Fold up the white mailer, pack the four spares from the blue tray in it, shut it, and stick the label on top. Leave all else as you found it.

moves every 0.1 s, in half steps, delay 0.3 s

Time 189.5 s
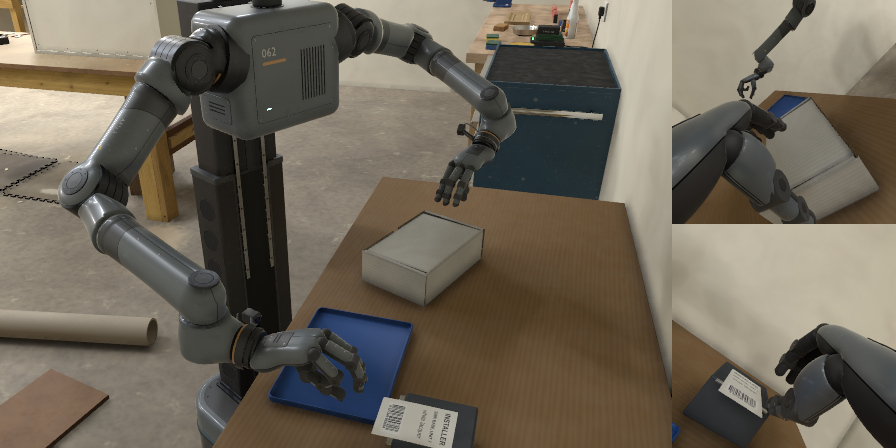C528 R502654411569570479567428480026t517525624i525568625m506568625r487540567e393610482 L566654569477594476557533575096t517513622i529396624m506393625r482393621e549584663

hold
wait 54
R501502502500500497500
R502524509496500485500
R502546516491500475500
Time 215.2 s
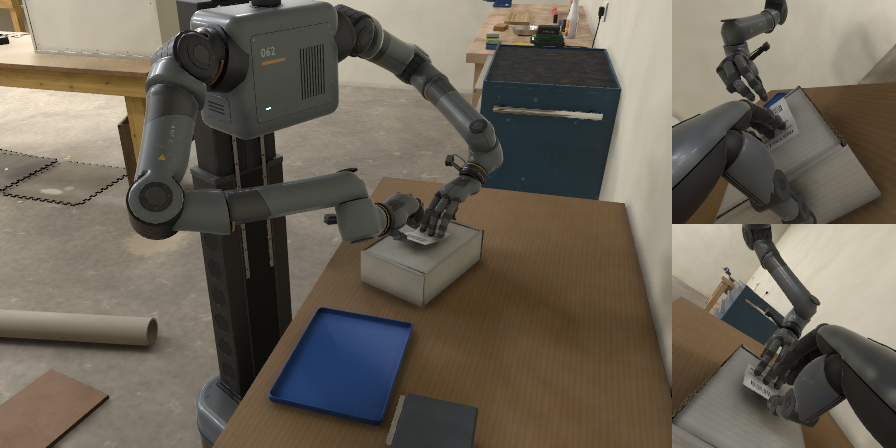C528 R535655530535583543552444565023t517527623i525567624m506567625r487540566e424611471 L558670561475593473558536573096t517513622i529394623m506393625r482393621e548597658

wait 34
Lm500514502
R495498491500502500500t500495500i500505500m500505500 L502506503511500494500
R484490469498508504500t500489500i501510500m500511500e473478485 L502484503519502488500
R473482452496512505500t500485500i501515500m500515500e460464478 L500464500528502481500
R469480446495514504500t500483500i502516500m500517500 L496456495538502471500
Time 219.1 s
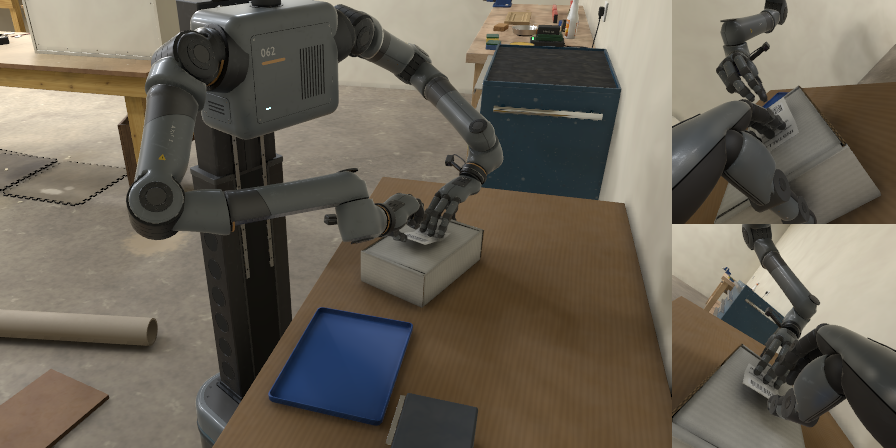C528 R535655530535583543552444564024t517527623i525567624m506567625r487540566e423611471 L558670561475593474558536573096t517513622i529394623m506393625r482393621e548596658

R467480447496514505500t500482500i502517500m500517500 L485462487543502467500m500496499
R467480447496514505500t500482500i502517500m500517499 L464476467538500468500m500489498
R469480446496514505500t500484499i502516499m500517499 L458494462529498475500m500488498
R470482448495514506500t500487498i501511499m500513500 L475514474513498487500
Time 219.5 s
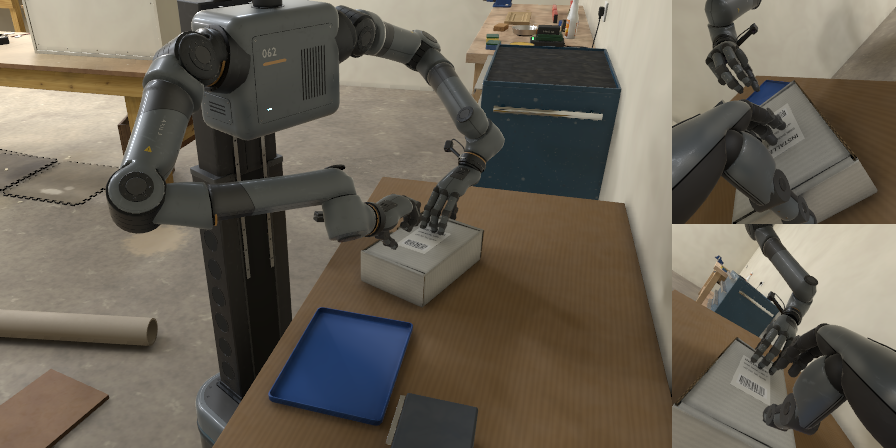C528 R530652520536585538559447561054t517512624i527582625m506583625r487540566e416605467 L558664561488599492562514577096t517513622i529394623m506406626r482393621e554586658

R469482450495514506500i501507499 L493524490
R469480450496514505500 L500518503
R470482448496514505500e462450496 L504510505m500495501
R472482444496514505500 L501494502m500494501
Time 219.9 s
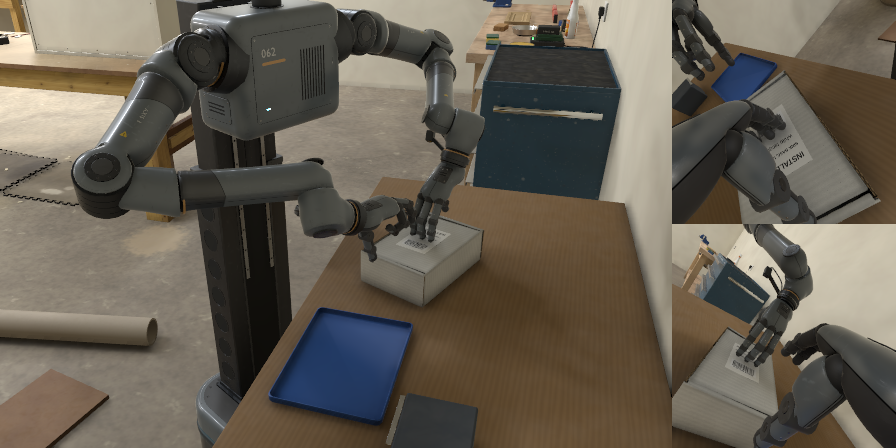C528 R523647508536588531568452556096t517490623i529604624m506604625r487540566e406596465 L552662555505599513562486577096t517513622i529394623m506395624r482393621e560587651

R476484453496512505500 L491484489
R486492475 L470486465
R496498495 L462500456m500501500
L475522471
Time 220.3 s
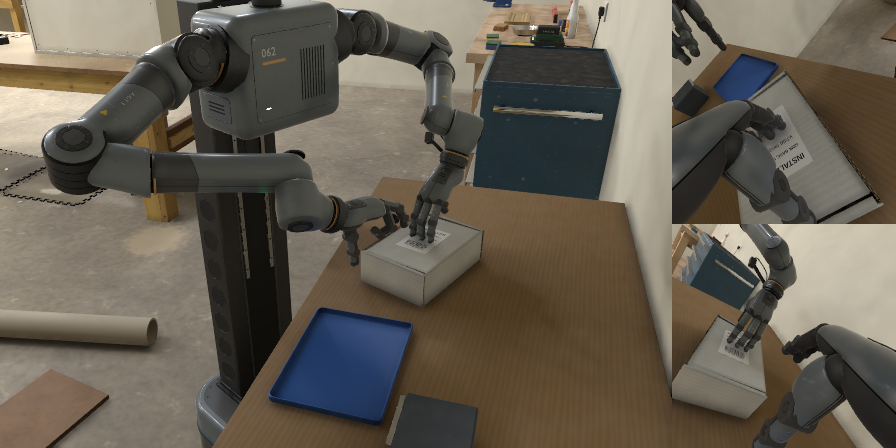C528 R516643496536590524575456550096t517487622i529605624m506607625r487540566e397586465 L552662555505599512562487577096t517513622i529394623m506393625r482393621e560587651

L493530490
hold
L504508505
L502484503m500497501
